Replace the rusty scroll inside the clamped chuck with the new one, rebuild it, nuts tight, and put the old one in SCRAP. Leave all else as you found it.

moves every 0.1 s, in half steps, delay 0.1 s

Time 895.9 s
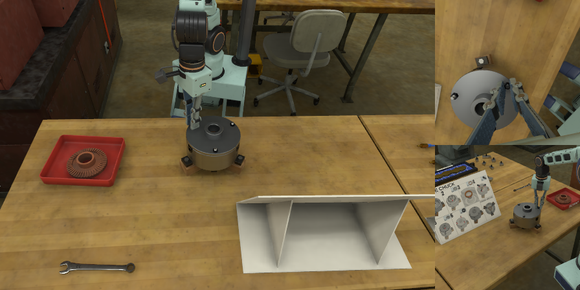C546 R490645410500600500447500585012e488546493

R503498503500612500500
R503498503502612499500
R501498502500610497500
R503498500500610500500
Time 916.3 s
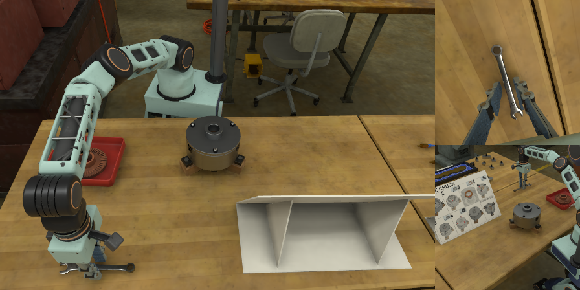C546 R441673314500600500500500400028e440600402

R500502500500500500490
R500502500500500500490
R499502498500500500479
hold
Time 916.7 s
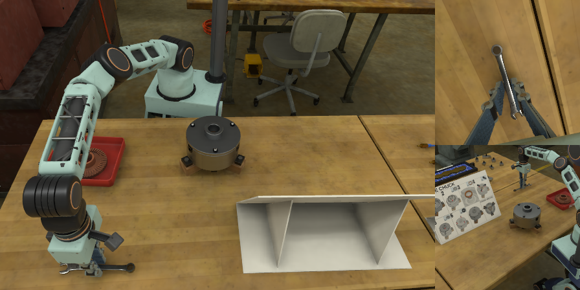C546 R441673314500600500500500400016e440600402

hold
hold
hold
hold
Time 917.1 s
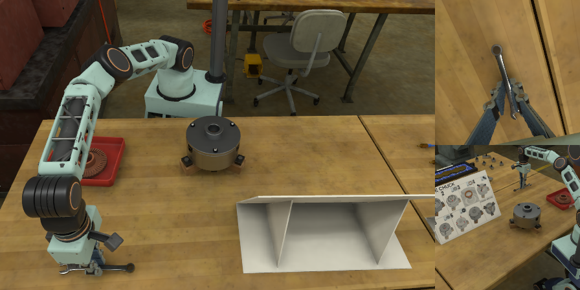C546 R441673314500600500500500400012e440600402

hold
R503500500
hold
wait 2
R501476502500498500500
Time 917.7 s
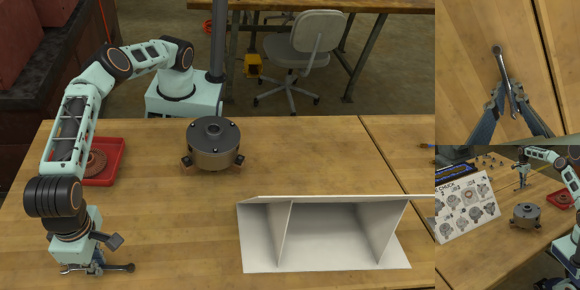C546 R441673314500600500500500400012e440600402

R503448503500494500500
R507416512500486500500
R514398522500478500500
R522392539500472500500
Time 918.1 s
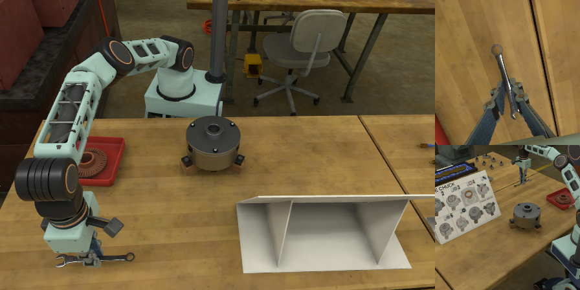C546 R443660316500600500508500400012e441596403

R532398554503470500500
R544412568503468500500e488428554
R550422578502468499500
R553434588502468499500
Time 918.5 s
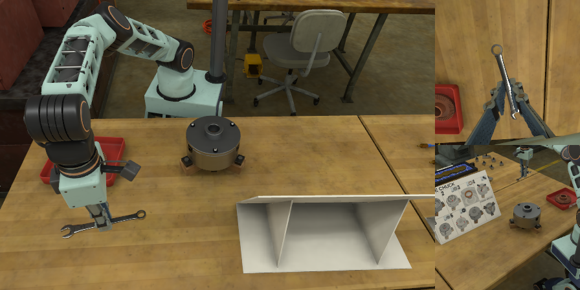C546 R451639328499600500530500405012e440581413

R559446595502470499500
R563458596502470499500
R564464598504468499500
R565472599504468499500e508450574
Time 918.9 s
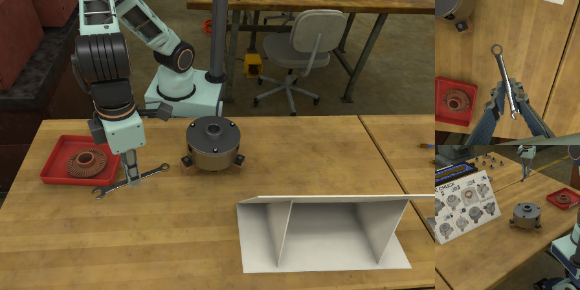C546 R465627351499600499554500416012e440561436

R565478602503468497500e512452579
R565484605502468499500e520454583
R566488604502470499500
R569490604503470497500
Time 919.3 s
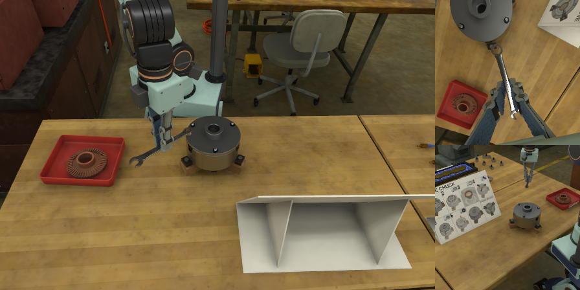C546 R477624370499600499571500429012e443553449

R568494602503468497500e536470580
R564498598504470499500e509486563
R560500596504472499500
R562502599503470497500
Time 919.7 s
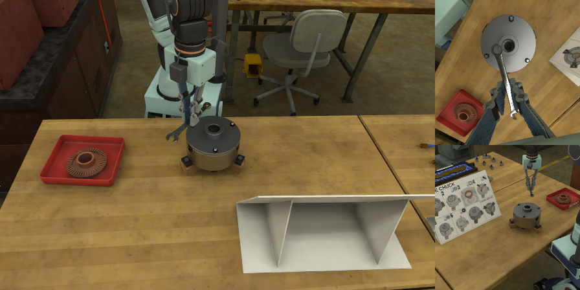C546 R492623392499600500585501447012e450546467

R565504602503468497500
R566510604503468497500e461512507
R566516601503470497500e476508502
R566526601502468499500
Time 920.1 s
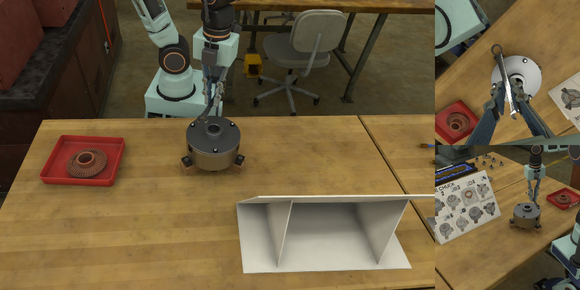C546 R505625414499600501595501468012e440548471

R564536598502470499500e484510472
R554554583503476497500e491510461
R541570562503482497500e501506460
R525568536502488496500e507502474
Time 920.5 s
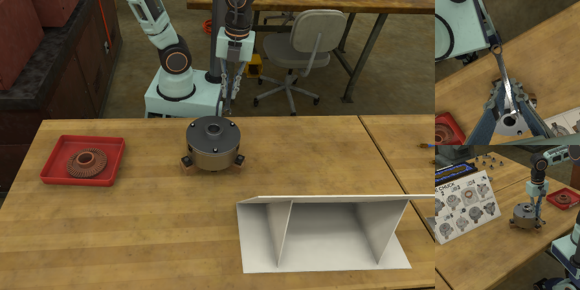C546 R518635433498600501599502488012e438550466

R512554514
R503530503
hold
R502500499
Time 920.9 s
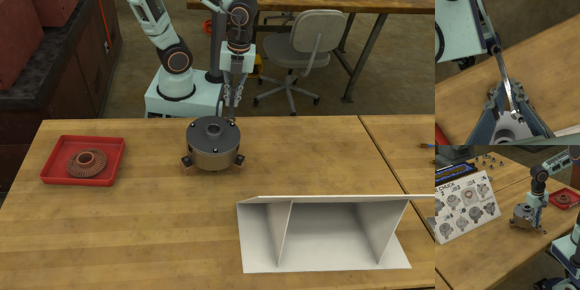C546 R520645436500600501600500491012e440550463

hold
hold
hold
R500500497
R500500494500502500500
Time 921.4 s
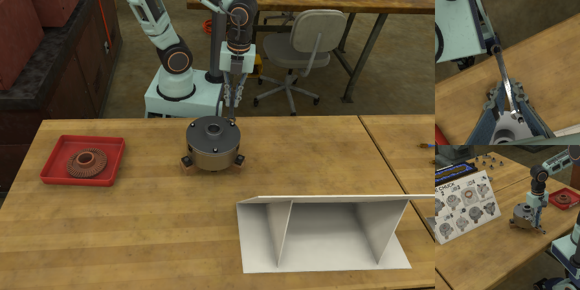C546 R520645436500600501600500491012e440550463

R502498493
R502498496
R502500496
R500500494
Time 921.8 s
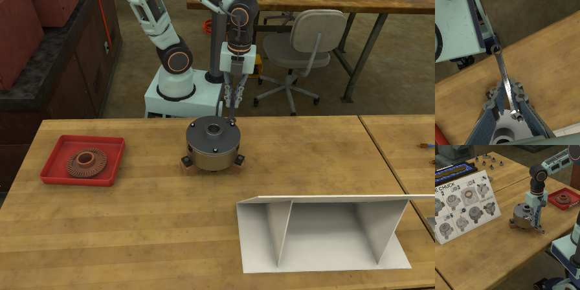C546 R520645435500600501600500490012e441549463

R500500494
R500500494
R500500494
R502500493
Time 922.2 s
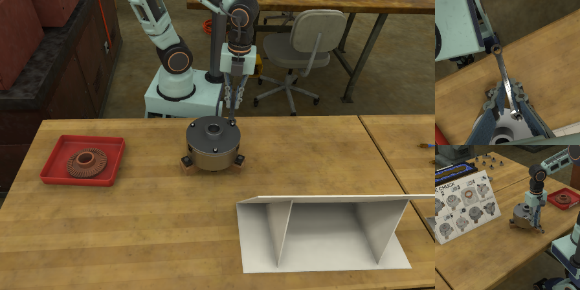C546 R520645434500600501600500491012e442549463

R502500490500502500500
R504500489
R502500490
R502500493
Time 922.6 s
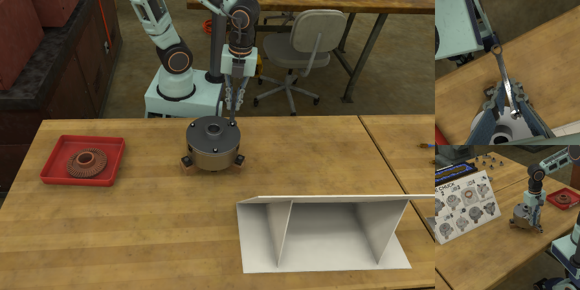C546 R521645432500600502599500490012e443549463

hold
hold
R499500496
Re488508479
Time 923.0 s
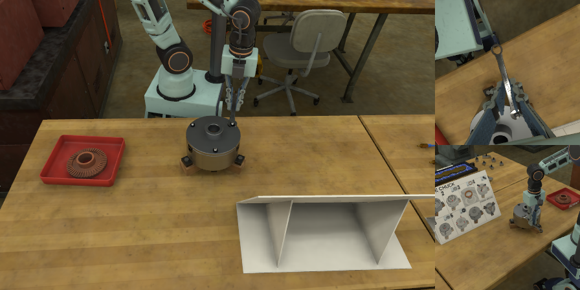C546 R521645432500600502599500490012e444549462

Re478518458
Re475524448
Re475528442
Re477530441
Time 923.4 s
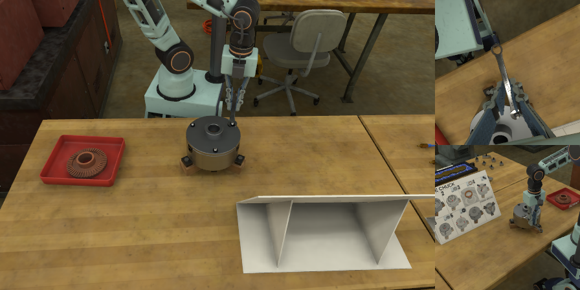C546 R521645432500600502599500490012e440552456

Re478534440
R506500495500510500500e493520461
R519500495500524500500
R526500491499534498500
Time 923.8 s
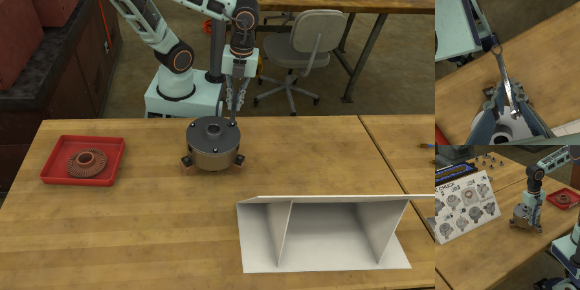C546 R522645431500600502599500485012e437557445

R528500490499538498500
R528500487499540498500
R528500484499540498500
R527500482497538497500
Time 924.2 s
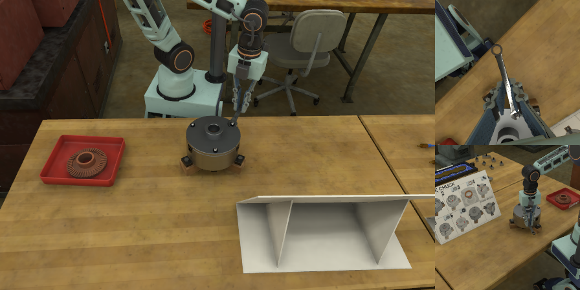C546 R527645430500600502591501458012e444552449

R527500480496538498500
R528500477496540498500e543480532
R526498475496540498500e541482533
R525498474496538498500e541484531
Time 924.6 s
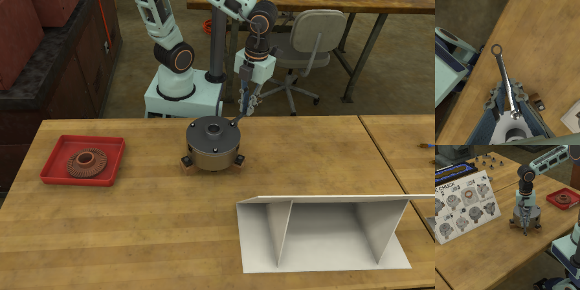C546 R532645427500600502576502435012e453548454

R524498472496540498500e541486531
R523498468496540498500e544486531
R521498466496540498500e544488531
R520498465496540498500
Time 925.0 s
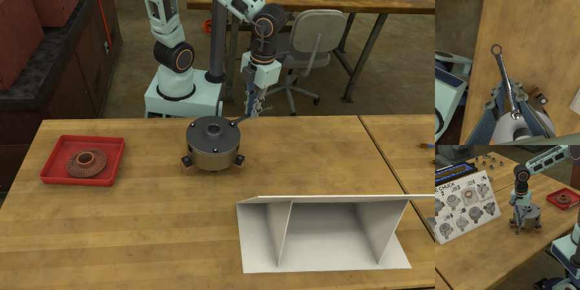C546 R535645424500600503555502417012e461546460

R518498462494540500500
R515498462493540498500e527498511
R513498460493540498500e517500499
R511498457493540498500e509502489
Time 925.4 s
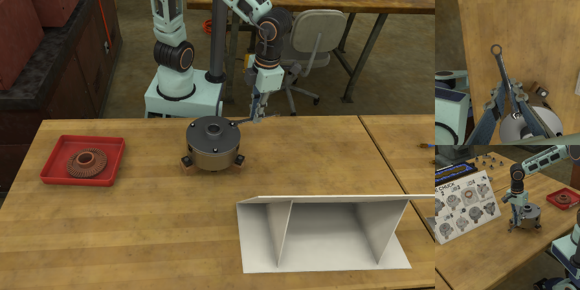C546 R538645419501600503530503405012e468545462

R508498457493542498500e507504486
R505498454493542498500e505504488
R503498453494542500500e507502489
R500498453494542500500e506502492
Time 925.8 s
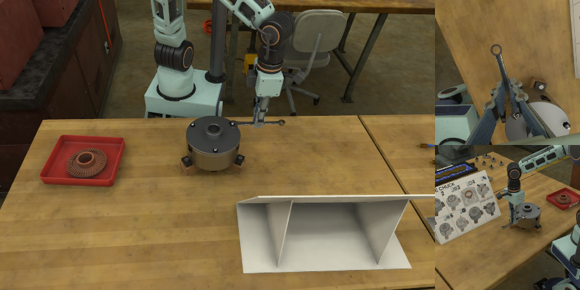C546 R539645414501600503502503400012e469546458

R494498453492542499500e503502495
R491498452492542499500e502502496
R489498452493542501500e503500497
R488498458493534501500e506500500
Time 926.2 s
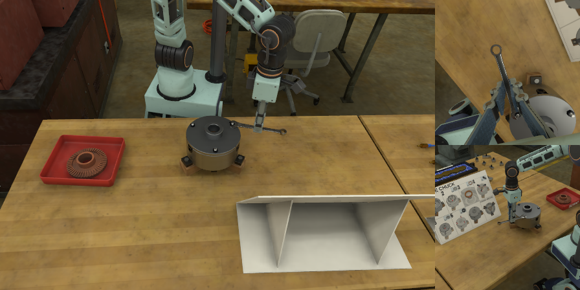C546 R538645408502600502475503403013e469547455

Re504500505
hold
hold
hold
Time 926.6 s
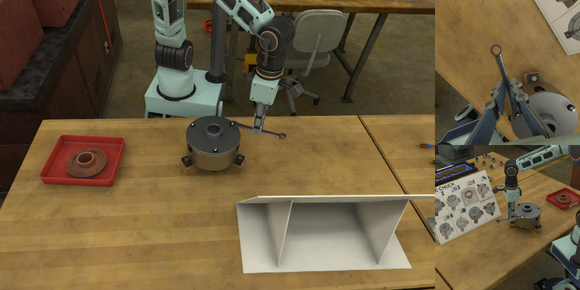C546 R538645407502600502466503406013e470547454

hold
Re487504485
Re477508472
Re474512469
Re474514469
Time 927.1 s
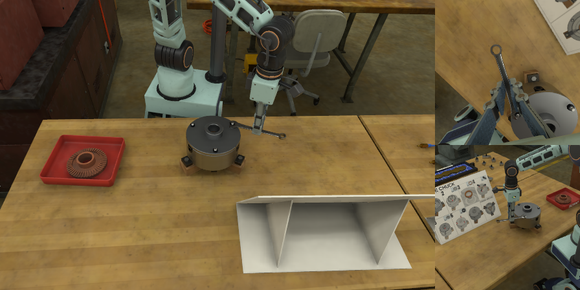C546 R538645407502600501466502406012e467548451

R495498481496500501500
R497498490496494501500
R499498498496490501500
R502500506496486501500
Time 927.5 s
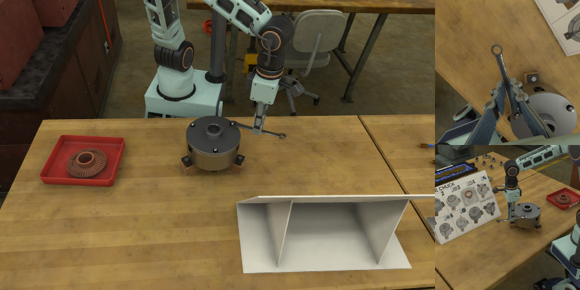C546 R538645407502600501468501405012e464550447

R506500508497488500500
R511500504
R516500500500498500500
R518498500
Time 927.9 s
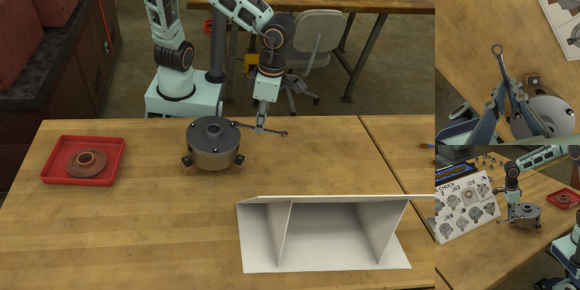C546 R540645408501600500474500403012e465550447

R516482500
R504460499500506500500
R485434494500524500500e495486538
R466418487500544500500e494480558
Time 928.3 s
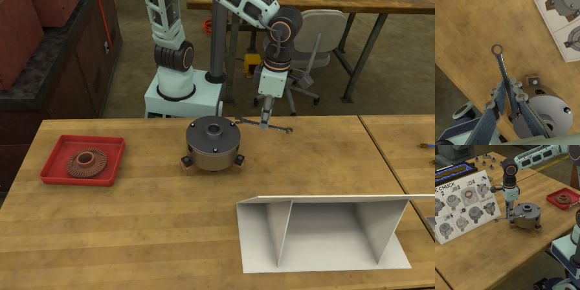C546 R542639408501600500470500404012e466549448

R441424476500556500500e490480563
R418442467501562502500e492484565
R403464459503562500500e488490552
R399480457501562502500e483494535
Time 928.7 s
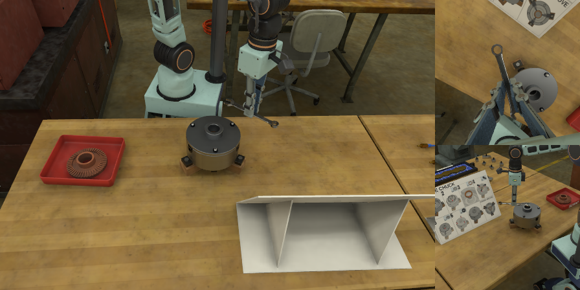C546 R525624401502600499429501429012e463545464

R396496457501564502500
R394508458500564503500
R397524458500564503500
R406542459498562501500
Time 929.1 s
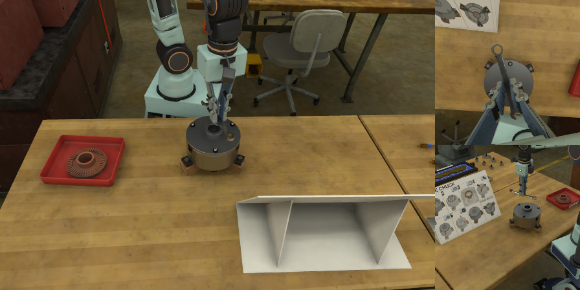C546 R505624392501600499406501465012e459544467

R426564468498558501500
R451580479498550501500
R477576488498532501500
R492558494498514501500
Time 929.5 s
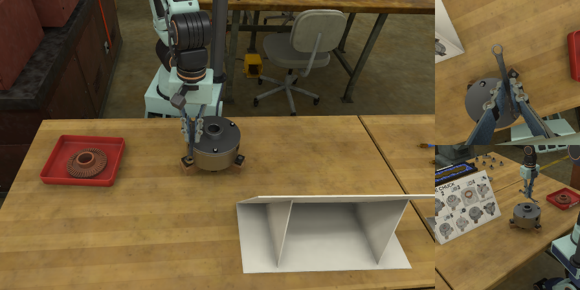C546 R491639387500600499400500505012e459544467

R500534500
hold
hold
hold
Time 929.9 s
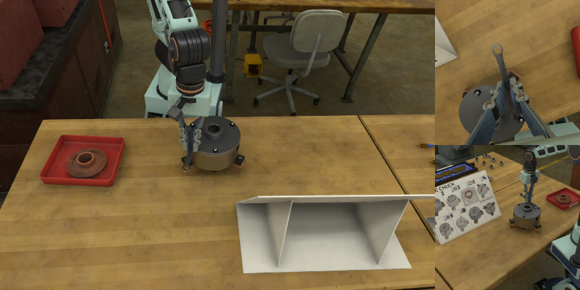C546 R490645386500600498400500508012e457545463

hold
R498500501500502500500
R497500503500504500500
R495500504
R498500504
R500500506
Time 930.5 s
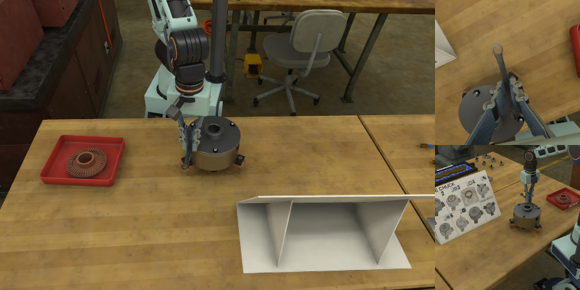C546 R490645387500600498400500510012e458545464

R500500506
R499500508
R499500511
R499500514
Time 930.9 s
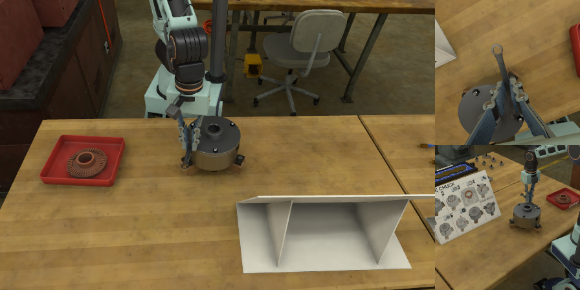C546 R489645387500600498400500510012e460544466

R497500518
R497500518e514498514
R499500511
R498500507
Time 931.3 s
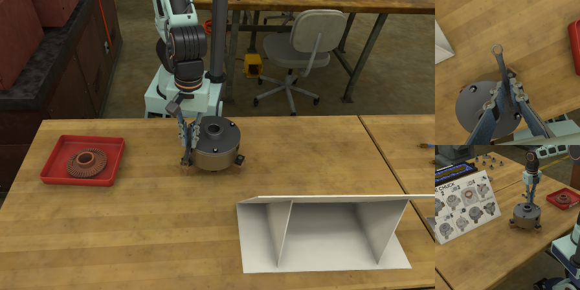C546 R489645390500600498400500509012e463544469

hold
R500500503
hold
hold
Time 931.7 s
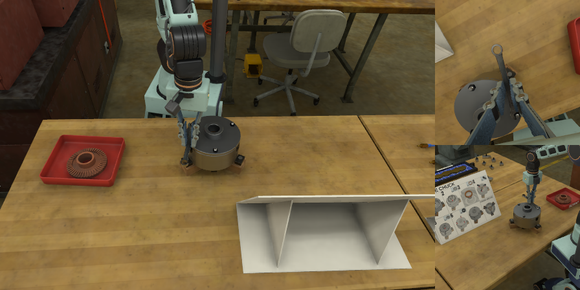C546 R489645391500600498400500510012e466543471

R488500502502516499500e507498505
R477500504502532499500e494500505
R472500508501538502500e449504498
R474500509500538503500e452504501
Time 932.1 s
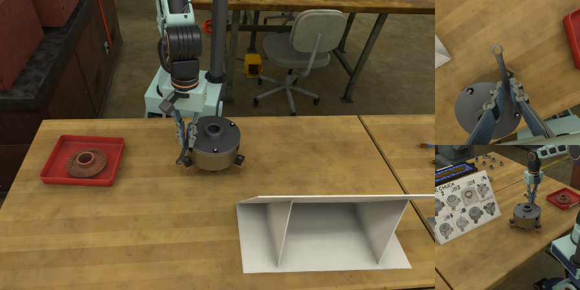C546 R486645391500600499403501524012e462544471

R473498512501538502500e475500508
R472500513501538502500e485500513
R472500516501538502500e483500514
R473500518501538502500e480502514
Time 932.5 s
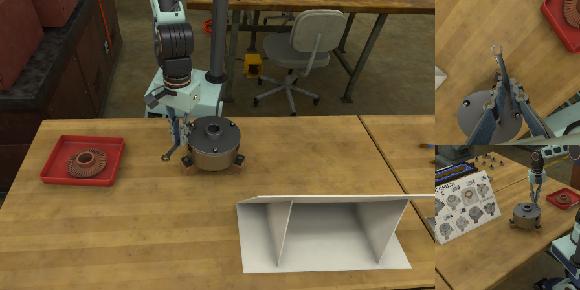C546 R482645392500600498412501547012e457544472

R475500521503538500500e479502515
R475500523503538500500e480502517
R477500525503540500500
R476500528504540502500
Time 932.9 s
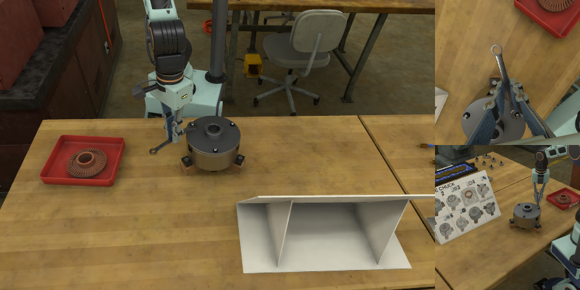C546 R477645396500600498430501572012e451545477

R478500529504540502500
R480500532504540502500
R483500533504538502500
R484500534504538502500
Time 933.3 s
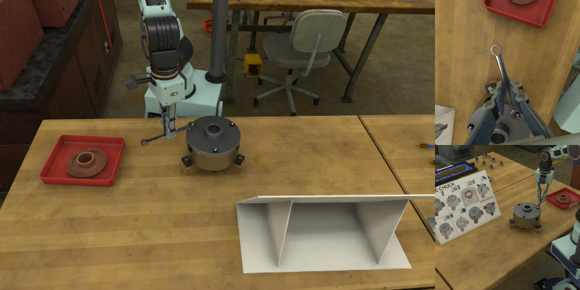C546 R473645400499600498453502588012e447546481

R487500537506540500500
R488500539506540500500
R492500540506540500500
R494500542506540500500
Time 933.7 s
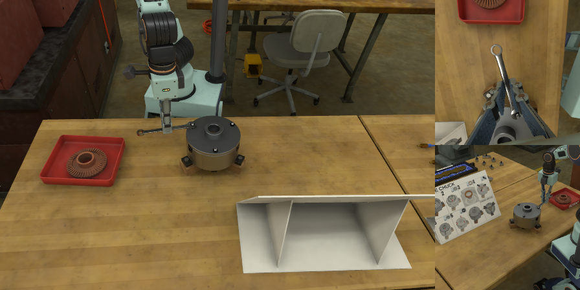C546 R471645405499600497479502598012e444547486

R498500544506540500500
R500500544507540499500e481508518
R503500544507540499500e469512513
R506500545507540499500e471512512
